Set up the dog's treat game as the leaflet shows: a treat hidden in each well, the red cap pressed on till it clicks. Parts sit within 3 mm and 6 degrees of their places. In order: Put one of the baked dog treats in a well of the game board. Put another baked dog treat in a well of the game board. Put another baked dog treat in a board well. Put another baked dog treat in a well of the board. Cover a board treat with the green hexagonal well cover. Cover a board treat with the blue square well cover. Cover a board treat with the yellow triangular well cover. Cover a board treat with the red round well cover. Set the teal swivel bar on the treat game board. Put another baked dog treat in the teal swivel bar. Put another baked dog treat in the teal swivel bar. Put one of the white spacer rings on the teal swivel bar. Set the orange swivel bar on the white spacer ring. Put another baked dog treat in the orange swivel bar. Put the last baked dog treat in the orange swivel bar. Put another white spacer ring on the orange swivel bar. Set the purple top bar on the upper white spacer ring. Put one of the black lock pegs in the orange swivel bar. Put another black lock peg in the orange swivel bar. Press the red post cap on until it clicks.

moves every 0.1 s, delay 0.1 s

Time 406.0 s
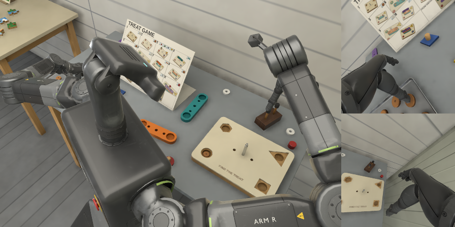C549 R582638383500600500584500554096t515488623i521606624m504606625r487607622l472604602e582622299 L395745510509599508429512430096t515512623i523396625m506393625r490460566l479461559e369670420

L498471495499500501500t500491501i500508500m500509500
L493468489498500503500t500487501i500511500m500512500
L486475483496500504500t500487501m500512500
L482486479495500505500i500509499m500512500
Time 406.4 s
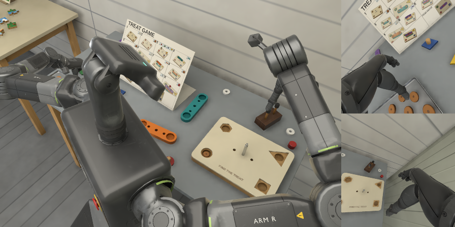C549 R582638383500600500584500554096t515488623i521606624m504606625r487607622l472604602e582622299 L393735507506600507429509430083t515503624i523407626m506403625r490460566l479461559e367662418

L483496480495500505500i500512500m500512500
L488499485496500504500t499498498i500513500m500512500
L494499492t499493499i500512500m500512500
Lt500490500i500505500m500506500
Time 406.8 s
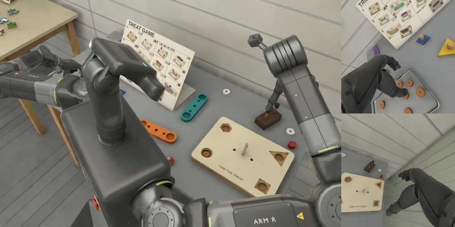C549 R582638383500600500584500554096t515488623i521606624m504606625r487607622l472604602e582622299 L386733499500600501429501430061t515495625i523420625m506418625r490460566l479461559e365655413

Lt500489500i500505500m500505500
Lt500499500i501500500m500501500
Lt501492499i500507499m500507499r500500499l500500499
Lt500499500i500501500m500502500r499500500l500500501
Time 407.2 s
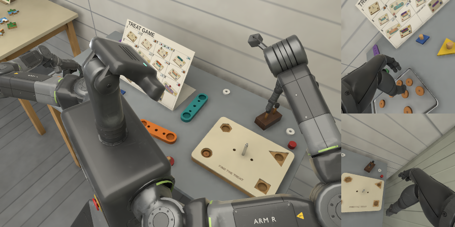C549 R582638383500600500584500554096t515488623i521606624m504606625r487607622l472604602e582622299 L386733499500600500429500430047t515486625i524425625m506424625r490460566l479461559e365655413

Lt500495500
Lt500490499i500503500m500504499l501500500
L500505499t500499500i500499500m500499500l501500500
L498517498t500499500l500501500
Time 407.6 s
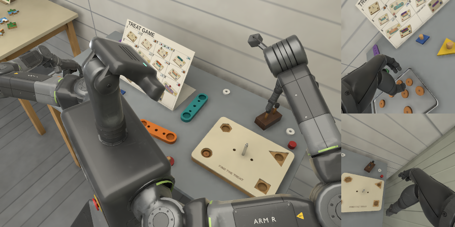C549 R582638383500600500584500554096t515488623i521606624m504606625r487607622l472604602e582622299 L386733499500600500429500430035t515478624i523429625m506429625r490460566l479461560e365655413

L497527497t500503501l500500501
L498530498t500501500l499500500
L499527498l500499500
L500520499
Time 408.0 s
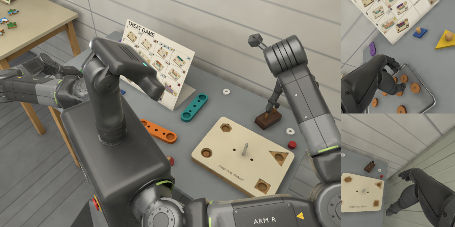C549 R582638383500600500584500554096t515488623i521606624m504606625r487607622l472604602e582622299 L384744499500600500429500430039t515480624i523426625m506426625r490460566l478461560e366661414

L501512499l501500500
hold
hold
L501499500
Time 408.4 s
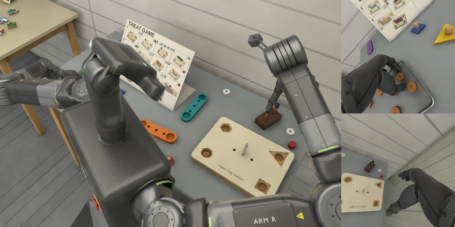C549 R582638383500600500584500554096t515488623i521606624m504606625r487607622l472604602e582622299 L384748498500600500429500430039t515480624i523426625m506426625r490460566l479461560e367666414

Lt500495500i500504500m500504500
Lt500490500i500510500m500510500
Lt500489500i500511500m500511500
Lt500498500i500503500m500502500
Lt500497499i500500499m500500499r501500498l500500498
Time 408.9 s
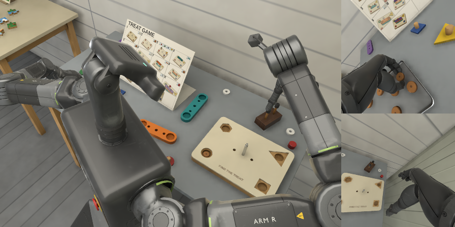C549 R582638383500600500584500554096t515488623i521606624m504606625r487607622l472604602e582622299 L384749498500600500429500430024t515473624i524434625m506434625r490460566l479461560e367666414

Lm500500499r501500497
Lt500495499i500502500m500503500l501500497
Lm500503500r500500497
Lt500497500r500499498l500499498
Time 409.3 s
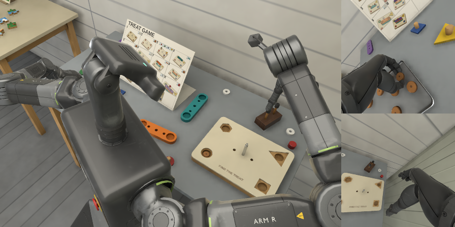C549 R582638383500600500584500554096t515488623i521606624m504606625r487607622l472604602e582622299 L384749498500600500429500430023t515472624i524434625m506433625r490460563l479461558e367666414

hold
Lr499499499l500499499
L501498499t500496499i500502499m500503499
L501491499e499492501
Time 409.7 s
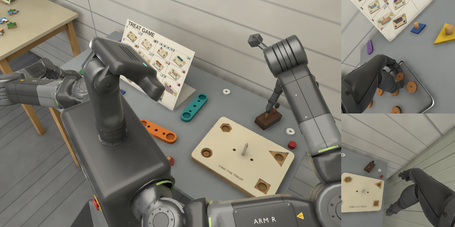C549 R582638383500600500584500554096t515488623i521606624m504606625r487607622l472604602e582622299 L384749498500600500429500430023t515472624i524435625m506434625r490459561l478460556e367666414

L502481499
L509469498500501500500
L518462494500502500500
L534464489500504500500
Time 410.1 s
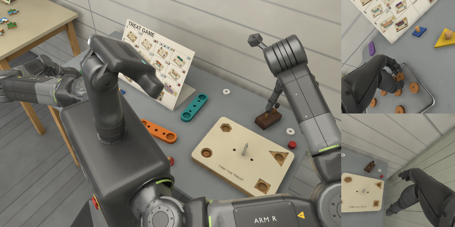C549 R582638383500600500584500554096t515488623i521606624m504606625r487607622l472604602e582621299 L385742498500600500429500430022t515472624i524435625m506434625r490459561l479460555e366660413

L547472484500505501500
L556484481499506500500
L558492480499506500500
L559498480500506500500e507476516
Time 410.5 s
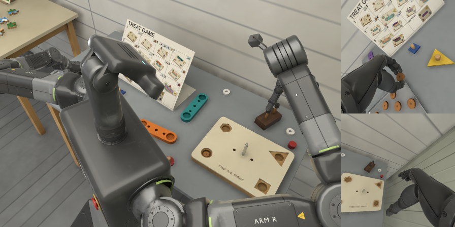C549 R582638383500600500584500554096t515488623i521606624m504606625r487607622l472604602e582621299 L401731493499600500424500434022t515472624i524435625m506434625r490459561l479460555e365648412

L559499480500507500500e511474524
L560499480500507500500
L558498481500506499500
L548499484500505499500
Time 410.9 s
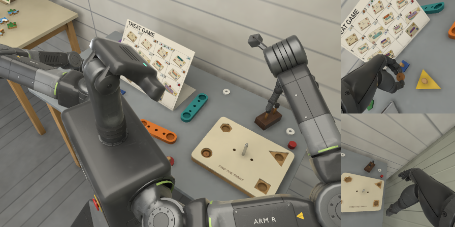C549 R582638383500600500584500554096t515488623i521606624m504606625r487607622l472604602e582622299 L425731485499600500419499442022t515472624i524435625m506434625r490459561l479460555e369637421

L534499488500504500500
L526499491500503500500e519482524
L524500491500503500500t501495499i499502500e517487521
L526499490500503499500e509500514
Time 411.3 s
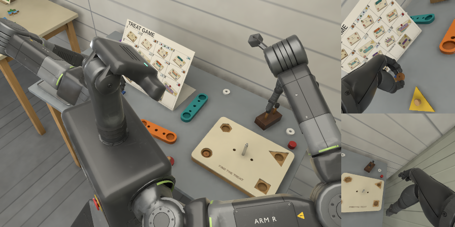C549 R582639383500600500584500554096t515488623i521606624m504606625r487607622l472604602e582622299 L440731480499600500416499447022t515472624i524435625m506434625r490459561l479460555e377627434

L536499487499504499500e497522507
L546499485500504500500e493539507
L553499482500505500500e500543515
L557499481501506500500
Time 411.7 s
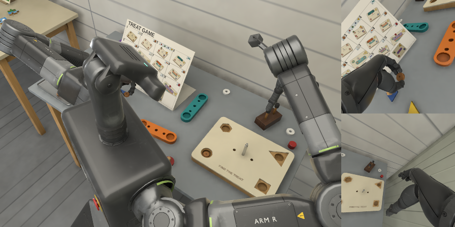C549 R582639383500600500584500554096t515488623i521606624m504606625r487607622l472604602e582622299 L454731476500600499413500451022t515472624i523435625m506434625r490459561l479460555e378634438

L559499481501506500500
L560499480500507500500
L559499480500507500500
L559499479500507500500
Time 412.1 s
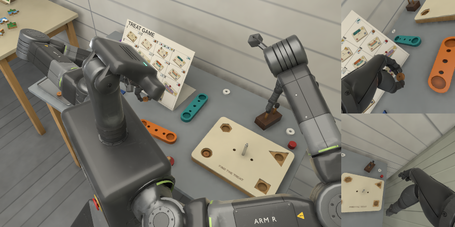C549 R582639383500600500584500554096t515488623i521606624m504606625r487607622l472604602e582622299 L477731469500600500409500459022t515472624i523435625m506434625r490459561l479460555e385647450

L559499479500506500500
L558499480500506500500
L558499479500506500500
L558499479501506500500
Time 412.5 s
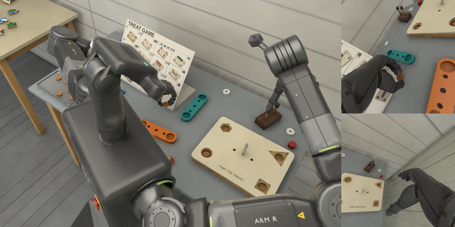C549 R582639383500600500584500554096t515488623i521606624m504606625r487607622l472604602e582622299 L500731461500600500406499467022t515472624i523435625m506434625r490459561l479460555e405654466

L558499479501507499500e562511519
L558499480500507499500e563508514
L557498480500506500500e563506509
L558499479500506500500e564506504
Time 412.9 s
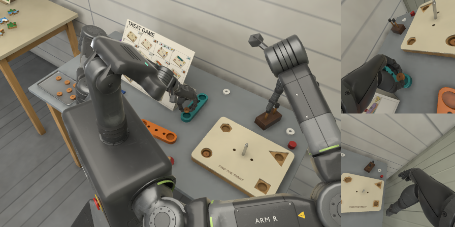C549 R583639383500600500584500554096t515488623i521606624m504606625r487607622l472604602e582622299 L524731453500600500403500476022t515472624i523435625m506434625r490459561l479460555e430658475

L558499479500507499500
L557500479500507499500
L555501480500506499500
L553504481501506499500
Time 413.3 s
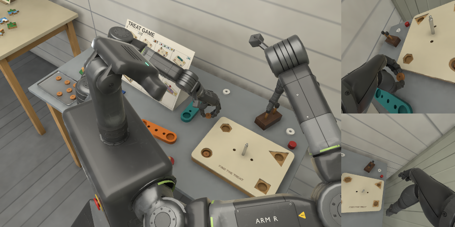C549 R583639383500600500584500554096t515488623i521606624m504606625r487607622l472604602e582622299 L547731446499600500401499485022t515472624i523435625m506434625r490459561l479460555e455661475

L540510485
L525515490500503500500e527507490
L510513496e512505495
Le505502498
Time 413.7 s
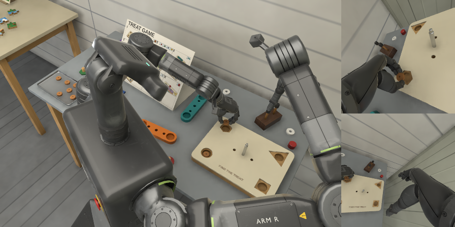C549 R583639383500600500584500554096t515488623i521606624m504606625r487607622l472604602e582622299 L565735440499600500400499491022t515472624i523435625m506434625r490459561l479460555e472664471

hold
hold
hold
L500499499
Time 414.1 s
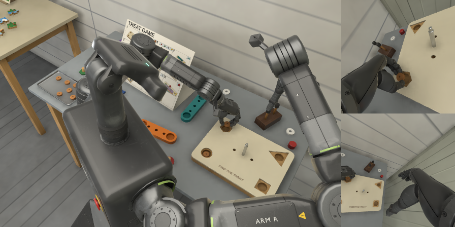C549 R583639383500600500584500554096t515488623i521606624m504606625r487607622l472604602e581622299 L565737440499600500400499492022t515472624i523435625m506434625r490459561l479460555e473664470

hold
L499503499
L498508499
L498511498
L499510498
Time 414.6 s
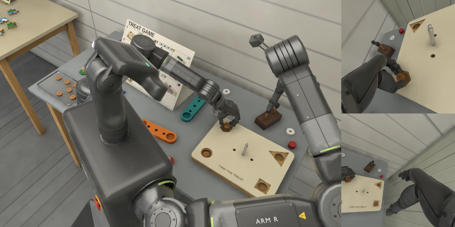C549 R583639383500600500584500554096t515488623i521606624m504606625r487607622l472604602e582622299 L565739439500600500400499492022t515472624i523435625m506434625r490459561l479460555e473665470

L499506499
L499502500t500496499
hold
hold
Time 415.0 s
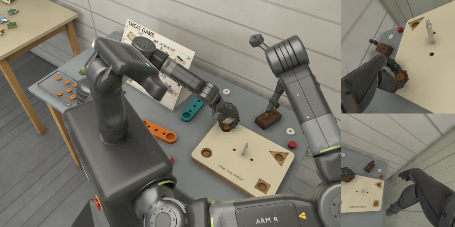C549 R583639383500600500584500554096t515488623i521606624m504606625r487607622l472604602e582622299 L565742439500600500400500492022t515472624i523435625m506434625r490459561l479460555e473667470

hold
hold
hold
L498499499
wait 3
Lt500498500i500501500
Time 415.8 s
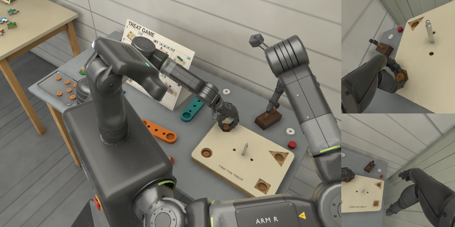C549 R583639383500600500584500554096t515488623i521606624m504606625r487607622l472604602e582622299 L565742439500600500400500492022t515472624i523435625m506434625r490459561l479460555e473667470

Lt500499500m500501500
Lt500501500i500499500m500499500
Lt500502500i500498500m500498500
Lt500503500i500497500m500498500
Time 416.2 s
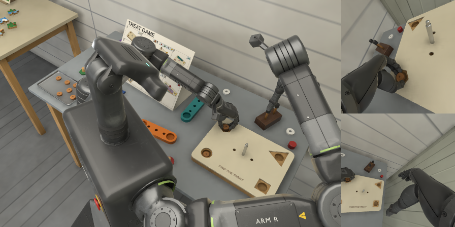C549 R583639383500600500584500554096t515488623i521606624m504606625r487607622l472604602e582622299 L565742439500600500400500492024t515472624i524434625m506434625r490459561l479460555e473667470

Lt500503500i500497500m500497500
Lt500508500i500493500m500493500r500500501l500500501
Lt500511500i500492500m500492500r500500502l500501502
Lt500511500r500501503l500501503
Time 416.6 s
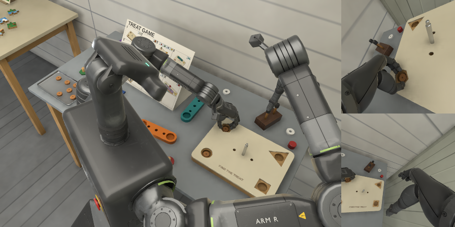C549 R583639383500600500584500554096t515488623i521606624m504606625r487607622l472604602e582622299 L565742439499600500400499492034t515478624i523430625m506428625r490459562l478460556e473667470

Lt500505500i500494500r500501503
Lt500499500m500498500r500500502
Li500499500m500498500r500500502l501500501
Lt500498500
Li500501500
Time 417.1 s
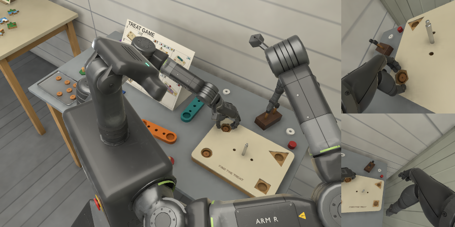C549 R583639383500600500584500554096t515488623i521606624m504606625r487607622l472604602e582622299 L565742439500600500400500492045t515483624i523423625m506424625r490460566l479461559e473667470

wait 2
L495488501500498500500t500502500i500499500m500498500
L487478504500496500500t500497500i500503500m500502500
L472476511501491499500t500495500i500502500
L457484517500486500500t501484497i500507499m500508498r500500498l500500499e461492512
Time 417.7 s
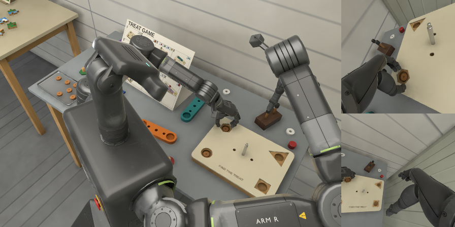C549 R583639383500600500584500554096t515488623i521606624m504606625r487607622l472604602e582622299 L563738440500600500401500489045t515483624i523423625m506422625r490460566l479461559e470666471

L447491520500483500500t500499500i500501500m500501500r501500500l500500501e451494512
L444495521500482500500m500500501r500500501e450497508
L443499521500482501500m500498501r500500501e449498505
L444499521500482501500e449496502
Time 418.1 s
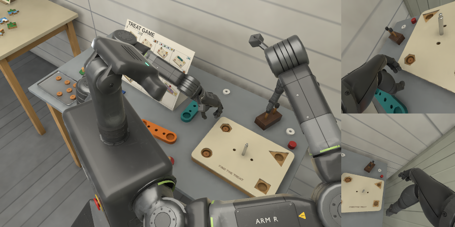C549 R583639383500600500584500554096t515488623i521606624m504606625r487607622l472604602e582622299 L543733447501600500405501468035t515477624i523427625m506426625r490460566l479461560e452663475

L444499521500481501500e449494499
L444499521500481500500e450493495
L445499521500482500500
L444499521500482501500
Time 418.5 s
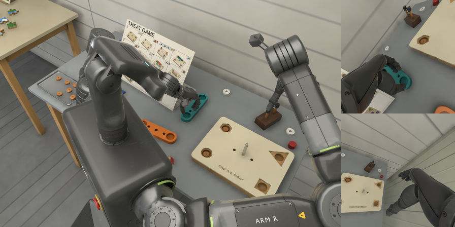C549 R583639383500600500584500554096t515488623i521606624m504606625r487607622l472604602e582622299 L521733456500600500417500444039t515480624i523426625m506426625r490460566l479461560e431661474

L444499521500481501500
L445499520500481501500
L445499521500482501500
L444499521500482500500
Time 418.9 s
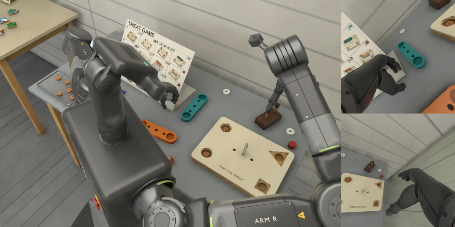C549 R582639383500600500584500554096t515488623i521606624m504606625r487607622l472604602e582622299 L498733464500600500434500425039t515480624i523426625m506426625r490460566l479461560e411657469

L444499521500482500500
L445499521500481500500
L445499521500481501500e465484471
L445499521500481501500e466485469
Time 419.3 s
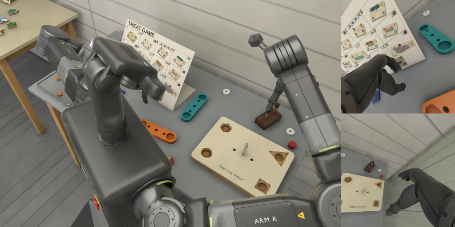C549 R582639383500600500584500554096t515488623i521606624m504606625r487607622l472604602e582622299 L475733473501600500455500411039t515480624i523426625m506426625r490460566l479461560e394649458

L445499521500482501500e469486468
L446499521500482500500
L445499522501481500500
L445499522501481501500
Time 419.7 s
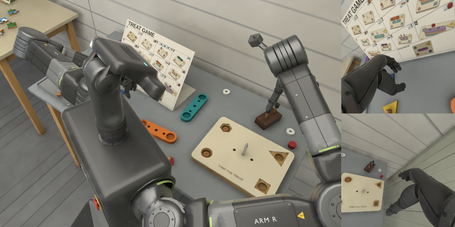C549 R582639383500600500584500554096t515488623i521606624m504606625r487607622l472604602e582622299 L453733481500600500479500402039t515480624i523426625m506426625r490460566l479461560e381643445

L445499522500482501500
L445499521500482500500
L444499521500481500500
L445498521500481500500
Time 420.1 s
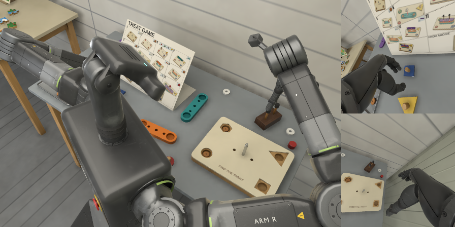C549 R582638383500600500584500554096t515488623i521606624m504606625r487607622l472604602e582622299 L430733490500600500505500400039t515480624i523426625m506426625r490460566l479461560e375638435

L445498522500481501500e494496487
L445498522500481501500
L446499522500482501500
L445499522500482500500
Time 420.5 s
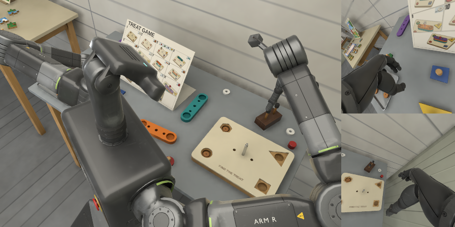C549 R582639383500600500584500554096t515488623i521606624m504606625r487607622l472604602e582622299 L408733498500600500531500405039t515480624i523426625m506426625r490460566l479461560e373635430

L445499522501481500500
L446498521501481501500
L448498521500482501500
L452498519500484501500
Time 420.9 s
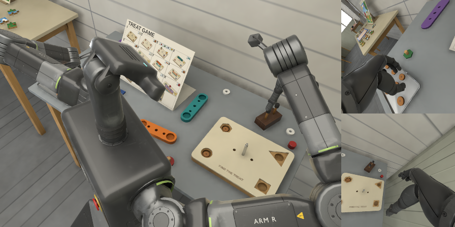C549 R582638383500600500584500554096t515488623i521606624m504606625r487607622l472604602e582622299 L385733507501600500555500416039t515480624i523426625m506426625r490460566l479461560e373634430

L462498516500487501500
L473498511500490501500
L487499505
hold
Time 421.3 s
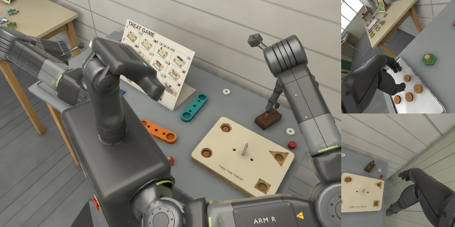C549 R582638383500600500584500554096t515488623i521606624m504606625r487607622l472604602e582622299 L368733513500600500569499428039t515480624i523426625m506426625r490460566l479461560e375635434

L501498500
hold
hold
L502512500e500510504
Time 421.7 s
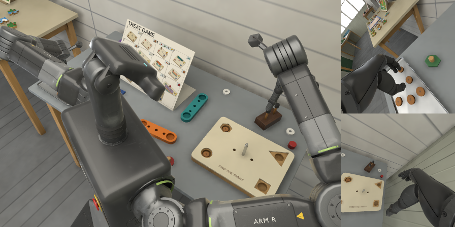C549 R582638383500600500584500554096t515488623i521606624m504606625r487607622l472604602e582622299 L367733514500600500570500429039t515480624i523426625m506426625r490460566l479461560e375635434

L503524500
L503531501
L502530500
L502523500
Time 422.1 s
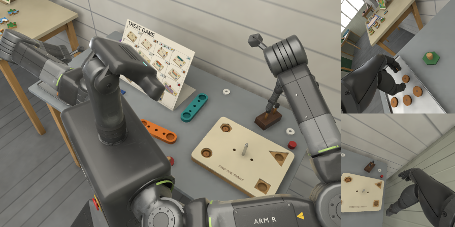C549 R582638383500600500584500554096t515488623i521606624m504606625r487607622l472604602e582622299 L367741514500600500570500429039t515480624i523426625m506426625r490460566l479461560e376640438

L501515499
L501506499
hold
hold
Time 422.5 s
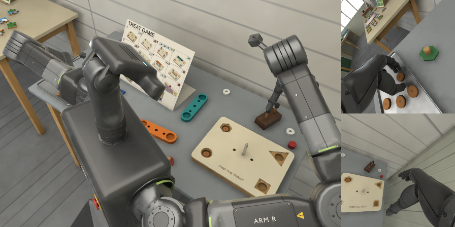C549 R582638383500600500584500554096t515488623i521606624m504606625r487607622l472604602e582622299 L367748514500600500570500429039t515480624i523426625m506426625r490460566l479461560e378644441

Lt500497500i500503500m500503500
L501499500t500491500i500508500m500508500
Lt500488500i500512500m500512500
Lt500497500i500503500m500503500
Lt500497499i500501499m500501499r500500498l500500498
